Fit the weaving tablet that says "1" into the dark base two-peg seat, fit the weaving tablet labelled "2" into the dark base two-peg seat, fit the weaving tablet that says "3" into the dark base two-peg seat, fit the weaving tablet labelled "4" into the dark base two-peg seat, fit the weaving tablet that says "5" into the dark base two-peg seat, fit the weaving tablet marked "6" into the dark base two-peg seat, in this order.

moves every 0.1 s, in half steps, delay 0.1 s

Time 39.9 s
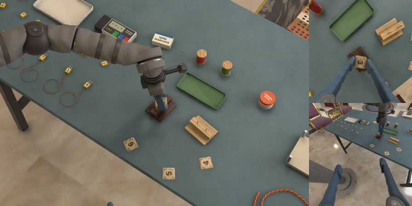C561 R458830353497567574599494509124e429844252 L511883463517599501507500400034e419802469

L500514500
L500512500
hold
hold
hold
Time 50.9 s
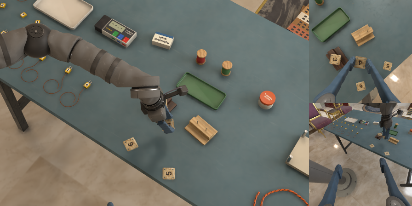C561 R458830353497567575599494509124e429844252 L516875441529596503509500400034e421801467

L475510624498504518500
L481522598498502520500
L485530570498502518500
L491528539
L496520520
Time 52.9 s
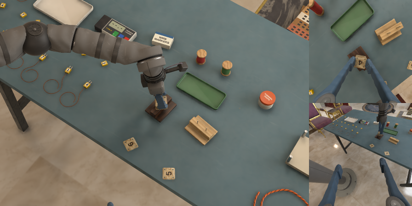C561 R458830353497567574599494509124e429844252 L511882463516599501507500400034e419802470

L500514500
L500514500
L500514500
L500512500
L500510500
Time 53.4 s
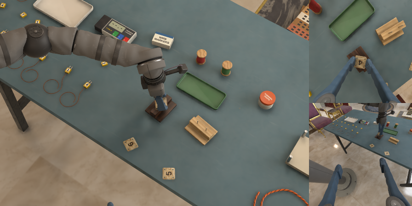C561 R458830353497567574599494509124e429844252 L511884463516599501507500400034e419804469

hold
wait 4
L500500500500500500513
hold
hold
hold
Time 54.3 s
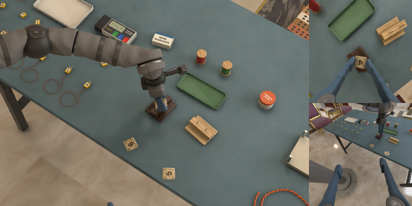C561 R458830353497567574599494509124e429844252 L511885463516599501507500400034e419804469

hold
hold
hold
hold
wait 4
L501474496501500496500
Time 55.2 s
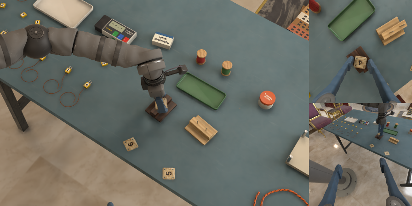C561 R458830353497567574599494509124e429844252 L511885463516599501508500400047e419804469

L503450486500502490500
L508436453501502476500
L511442412501504466500
L513458374501504459500
L513470355501506459500
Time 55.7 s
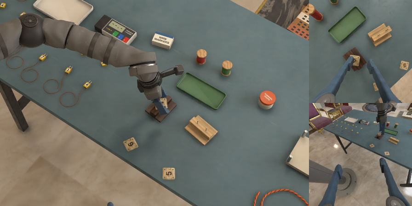C561 R458830353497567574599494509124e429844252 L513876455529596502506501400047e416800475

L514484350500506463500
L513494347499506469500
L513502347499506477500
L512508349
L511524355499504494500
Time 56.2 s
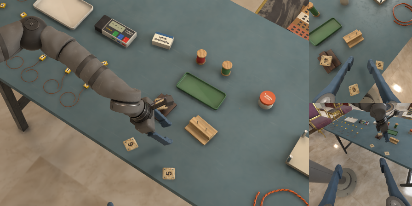C561 R458830353497567574599495509124e430844252 L516874425549587501503500400047e416802474

L509538367500504500500
L506554399500504502500
L504560433499504504500
L501548467
L501526486
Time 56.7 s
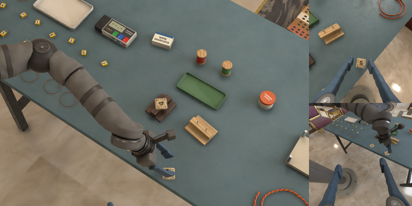C561 R458830353497567574599494509124e430844252 L517883404549587500500500400047e423807459

hold
hold
hold
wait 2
L500512500501500513500
L500522500503500525500
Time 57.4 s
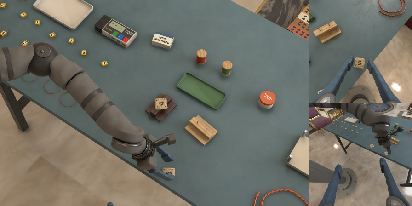C561 R458830353497567574599494509124e429844252 L517885403549587499500500400047e424810457

L500530500503502535500
L500532500501502541500
L500532500499502541500
L498532498499500541500
L499530496500500529500
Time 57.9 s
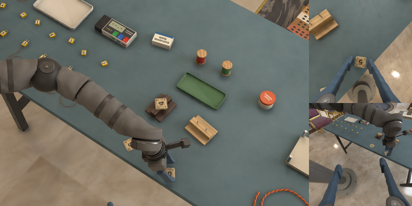C561 R458830353497567574599494509124e430844252 L517891403523597500499500400047e429810439

L497528497
L498520500
hold
hold
hold
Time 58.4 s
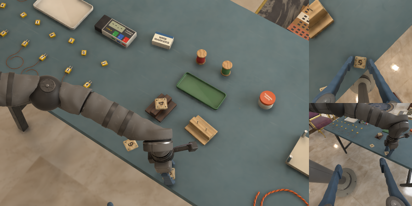C561 R458830353497567574599494509124e430844252 L517894402517599500499500400047e429811429

hold
L500512502500500500490
L500512502500500500490
L500512502500500500490
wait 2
L500512500500500500491
hold
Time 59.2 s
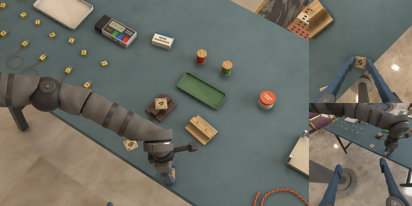C561 R458830353497567574599494509124e429844252 L517894402516599500498500400037e430811429

hold
hold
L500510502500500498494
hold
hold
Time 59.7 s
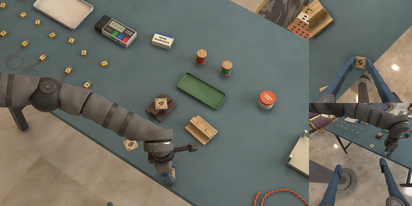C561 R458830353497567574599494509124e429844252 L517894402516599500498500400034e430811428

hold
hold
L500490502498500498500
L501466506500498492500
L502432521500498482500
L499406541500496471500
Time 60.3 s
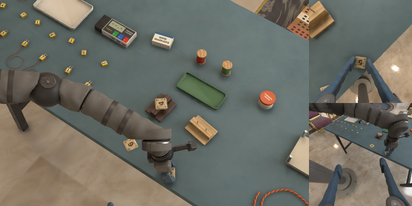C561 R458830353497567574599494509124e429844252 L517891403519598500499500400034e429810432

L497404571499496467500
L493418599499496467500
L490444619498496473500
L489466633498496481500e442494625
L488482639499496494500e448500599
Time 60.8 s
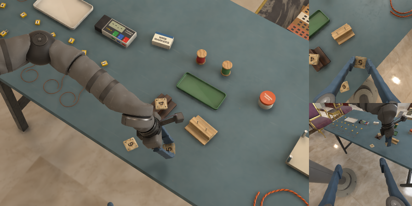C561 R458830353497567575599494509124e429844252 L516876419539592501502501400034e424801461

L488494641500496502500
L485500642499494514500
L483506642499494522500
L483510633499494531500
L484516619499496533500
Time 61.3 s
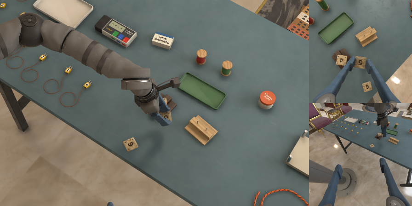C561 R458830353497567574599494509124e429844252 L514875447534594502505500400034e415801476

L488522594499496531500
L490526565499498524500
L494524538
L496518518
L498512508
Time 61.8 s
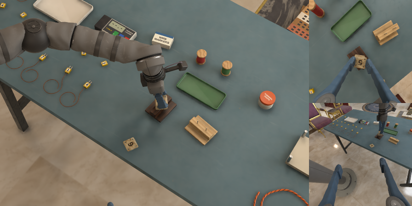C561 R458830353497567574599494509124e430844252 L512879462517599501507500400034e418801471

hold
hold
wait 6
L500502500
L500506500
L500510500
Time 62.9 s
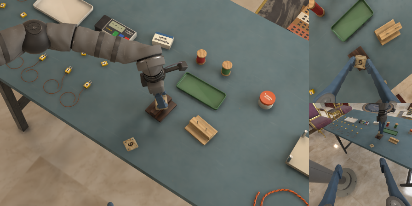C561 R458830353497567574599494509124e429844252 L511880463517599501507500400034e419801470

L500512498
L500514498
L500514498
L500514500
L500514500
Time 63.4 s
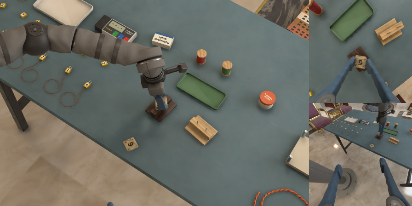C561 R458830353497567574599494509124e429844252 L512883463517599501507500400034e419803470

L500512500
L500508500
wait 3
L500500500500500500513
hold
hold
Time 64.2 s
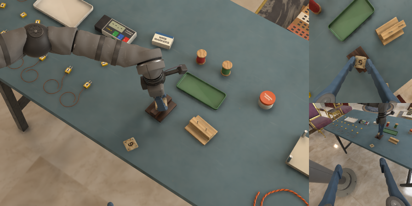C561 R458830353497567574599494509124e430844252 L512885463517599501507500400034e419804469

hold
hold
hold
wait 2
L498476498501498496500
L493454492502496492500
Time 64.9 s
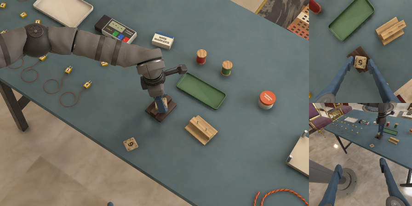C561 R458830353497567574599494509124e430844252 L511885463517599501507500400047e419804469

L479442473504490482500
L464448451506484475500
L445460425505478468500
L430472407506474464500
L421486395505472468500
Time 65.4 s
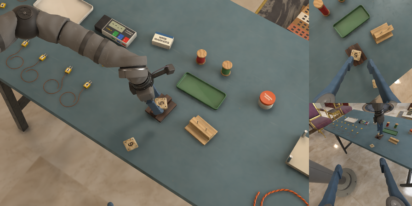C561 R458830353497567575599495509124e429844252 L506875455531595507516502401047e411798481

L416498388504470474500
L415518391501470484500
L420536397500470492500
L437552421498474500500
L459560446498478502500
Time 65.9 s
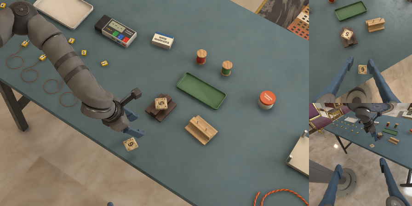C561 R458830353497567574599495509124e429844252 L490877434542589517536501407047e408799485

L476552470497484503500e515524477
hold
hold
hold
hold
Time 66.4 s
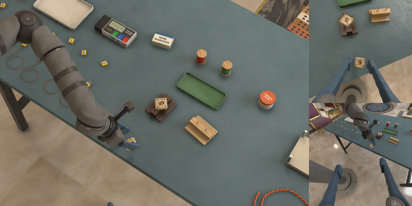C561 R458830353497567574599494509124e430844252 L486885429539590519544500410047e412803480

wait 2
L500516500493500515500
L500530500486500528500
L500544500479500540500
L500546498478500542500
L500542498483500531500
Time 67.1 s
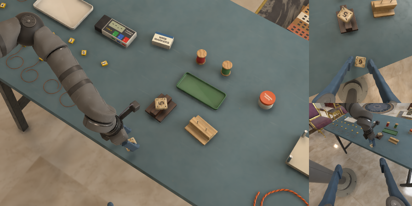C561 R458830353497567574599494509124e430844252 L486889429526596513544500410047e413806478

L500534498
L498524500
L500512500
hold
hold
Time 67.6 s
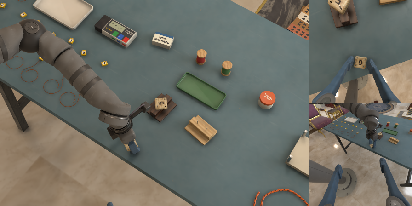C561 R458830353497567574599494509124e430844252 L486894429515599507544500410047e414808476

L500512500500500500490
L500510500500500500490
L500510500500500500490
hold
L500510500500500500490
L500510500500500500490
hold
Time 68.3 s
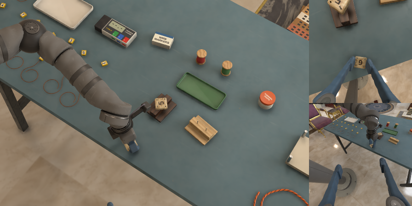C561 R458830353497567574599494509124e429844252 L486894429515599507544500410035e414808476

hold
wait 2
L500486500501502496500
L503462505504504493500
L515424518508512483500
L529398537509520477500
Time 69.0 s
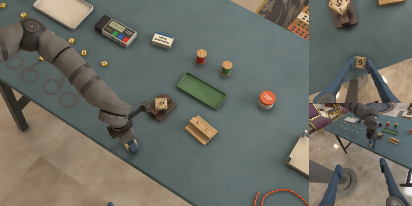C561 R458830353497567574599494509124e429844252 L486891429517598508543500410034e414807476

L551402564509528477500
L569422589506530483500
L583452606504530493500
L587476615500530502500
L585496615497530512500
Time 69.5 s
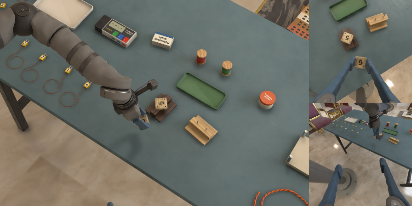C561 R458830353497567574599494509124e429844252 L497875444529595508525500403034e410797483

L579512607496528518500
L561524585498524520500
L544530561499518516500
L523526534500512510500
L511520515
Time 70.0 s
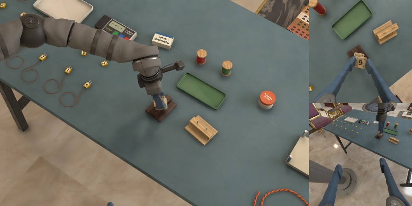C561 R458830353497567574599494509124e430844252 L511878462518598501509499400034e417799474

L503512505502502502500
hold
L500504500
hold
hold
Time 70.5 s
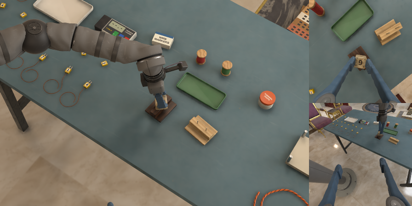C561 R458830353497567574599494509124e430844252 L511880463516599501507500400034e419801470

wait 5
L502504500
L502506500
L500510500
L500512500
L500512500
